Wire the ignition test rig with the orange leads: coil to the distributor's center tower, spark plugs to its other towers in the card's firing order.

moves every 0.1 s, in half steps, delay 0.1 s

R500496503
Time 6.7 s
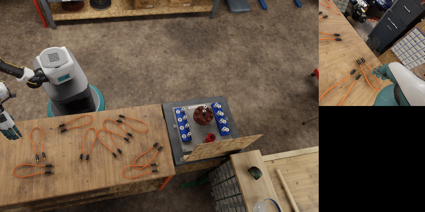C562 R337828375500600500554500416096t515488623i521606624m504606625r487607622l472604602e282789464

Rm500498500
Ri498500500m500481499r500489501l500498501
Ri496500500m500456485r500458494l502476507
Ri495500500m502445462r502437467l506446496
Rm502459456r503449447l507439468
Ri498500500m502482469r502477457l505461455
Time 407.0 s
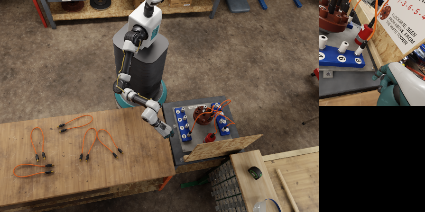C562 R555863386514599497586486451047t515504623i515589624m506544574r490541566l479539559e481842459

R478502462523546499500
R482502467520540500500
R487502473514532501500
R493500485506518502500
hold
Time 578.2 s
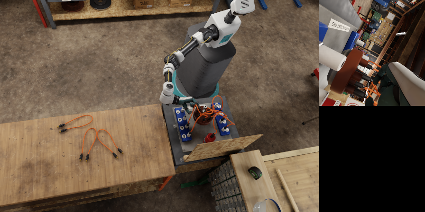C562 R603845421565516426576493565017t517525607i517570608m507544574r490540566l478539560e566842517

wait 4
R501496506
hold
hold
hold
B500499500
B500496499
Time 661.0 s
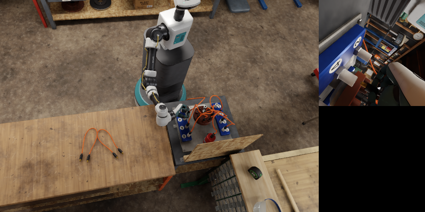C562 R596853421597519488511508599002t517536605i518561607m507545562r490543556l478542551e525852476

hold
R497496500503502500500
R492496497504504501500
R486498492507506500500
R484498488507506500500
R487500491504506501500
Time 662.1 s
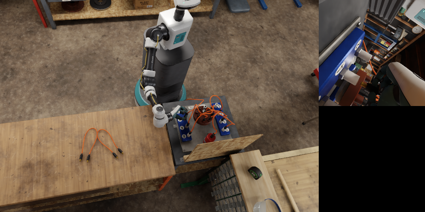C562 R592854417597520484516502599002t517536605i518561607m507545562r490543556l478542551e523851476

hold
hold
hold
R500500503502500501500
R500506503504500501500
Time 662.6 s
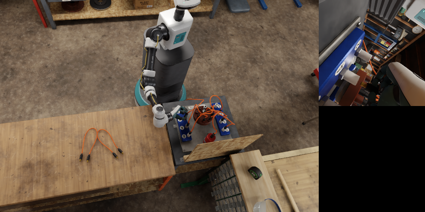C562 R592854418597520484516502599002t516536605i518561607m507545562r490543556l478542551e523851476

R500508503504500501500
R500510503
R500508503
R499510504
hold
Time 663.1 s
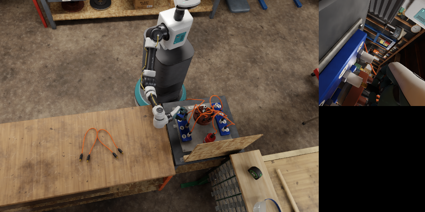C562 R592856418597520485516500599002t515537605i518561607m507545562r490543556l478542551e524851476

R499510502t507524486
hold
hold
hold
hold
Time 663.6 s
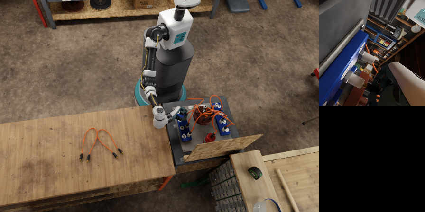C562 R592857418597520485516500599001t516537605i518561607m507545562r490543556l478542551e524852476

hold
hold
hold
R497508500503500500500
R497514498506500499500
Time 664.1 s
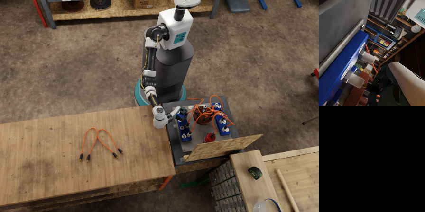C562 R592857418597520485516499599001t516537605i518562607m507545562r490543556l478542551e524851476

R497518498506500499500
R498514499
hold
hold
hold
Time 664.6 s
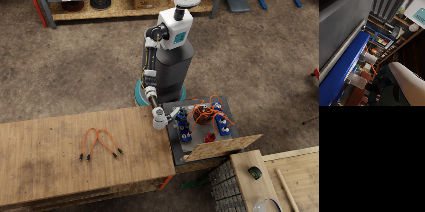C562 R592858417597520485515497599001t516537605i518562607m507545562r490543556l478542551e525851475

hold
hold
hold
hold
hold
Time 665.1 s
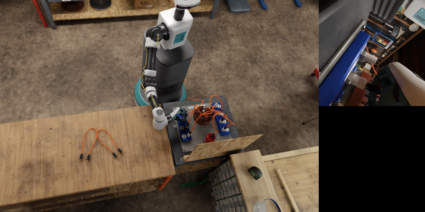C562 R592858417597520485516497599001t516537605i518562607m507545562r490543556l478542551e525851475

hold
R497510500
R497516500500500503500
R496522499
R496526499502500504500t506526480i508469478
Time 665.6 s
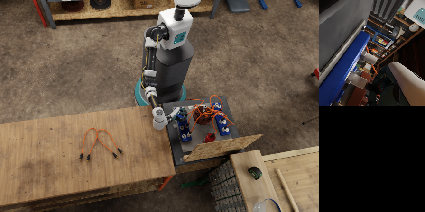C562 R592859417597520485515497599001t516537605i518562607m507545562r490543556l478542551e525851475

R497526498
hold
R497522498502502501500
hold
hold
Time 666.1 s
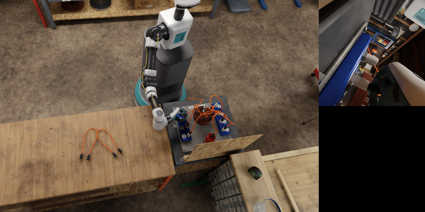C562 R592860417597520485516497599000t514539605i518564607m507545562r490543556l478542551e526850475

hold
R497512500
R499504502
R500494503500500500500i508467476
R501486506497500498500
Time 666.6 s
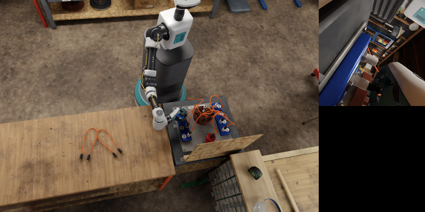C562 R592860417597521485516496599000t515539605i518564607m507545562r490543556l478542551e525851475

R501486506
hold
hold
R501490506
hold
R501490506
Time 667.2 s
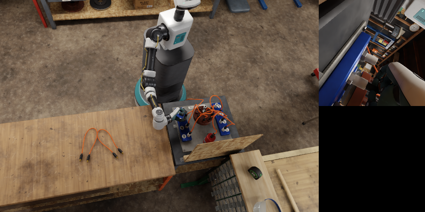C562 R592859417597520485516497599000t517539605i518563607m507545562r490543556l478542551e524852476

R501488506
hold
R501488506
hold
Rt503525479
hold
Rt502520485i505474484
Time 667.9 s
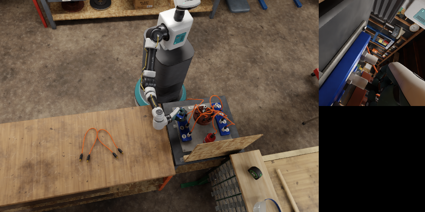C562 R592859417597520485516497599000t518539605i518563607m507545562r490543556l478542551e524852476

R501492506t501507496i501490496
R500496503t501499500i500501500
R502496504t501498500i500504500
R500496507t500496500i500505500
R491498509t499489502i499507500m500499505r500498503l501498502
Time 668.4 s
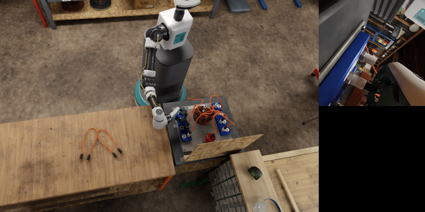C562 R592858417597519485516498599005t518535606i518565608m507545562r490543556l478542551e524851476

R480494507t499488502i499504500m500499506r500497504l500499503
R467488508t499492501i499501500m500500506r500498507l500499504
R459484509t500498499m500500506l500499503
R456480510t500501499m500500505r500500504l501497504
R460480511m500499504l501498503
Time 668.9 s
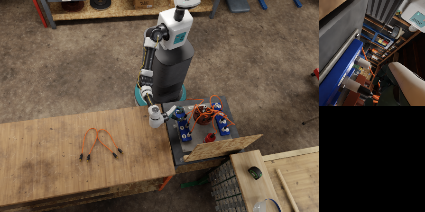C562 R585856419597520485516497599017t517524607i517569608m507544571r490540563l478540556e518852477

R477484508r500500502
R492492504r500500502l500500501
Rl500500501
hold
Rl500501501
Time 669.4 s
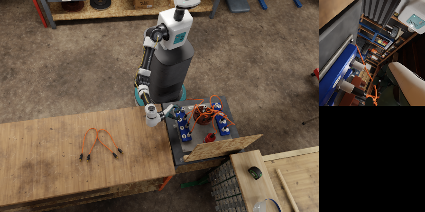C562 R580854419597520485516497599016t517525606i517569608m507543574r490540566l479538559e513851478

R488486506
R471466509
R447444511
R431426514
R422418515
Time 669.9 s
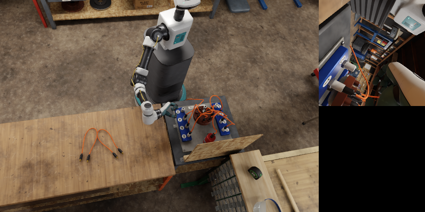C562 R573846421597520485516497599016t517525606i517569608m507543574r490540566l479539559e507849478

R421414517
R429422515
R439432512
R459454509
R482476507
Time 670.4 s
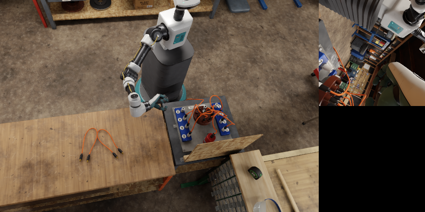C562 R553827424597520485516497599016t517525606i517569608m507543574r490540566l479539559e489836480

hold
hold
hold
R500498503
hold
B499502504
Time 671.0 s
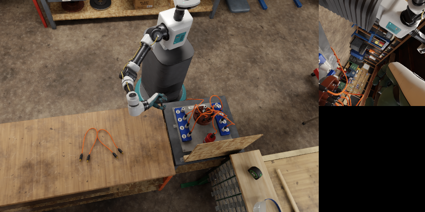C562 R553826424597520485516497599016t517525606i517569608m507543574r490540566l479539559e489836480

B494509514
B487518528
B479528543
B473535554
B469541564
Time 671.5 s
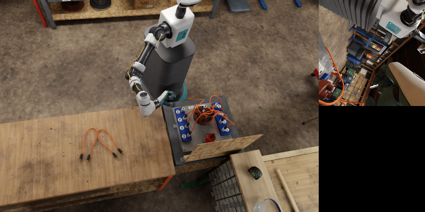C562 R572827433598520495506497600016t517525606i517569608m507543574r490540566l479539559e500836482

B466544570
B464545573
B464544572
B466542568
B470538561
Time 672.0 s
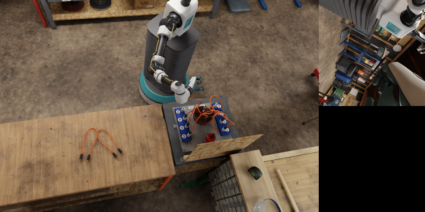C562 R619826468596520520480497598016t517525606i517569608m507543574r490540566l479539559e536836496

B475532552
B482524538
B489516524
hold
hold
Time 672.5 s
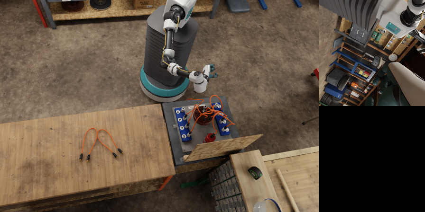C562 R640826493592520534466497594016t517525606i517569608m507543574r490540566l479539559e557836510

hold
hold
hold
hold
hold
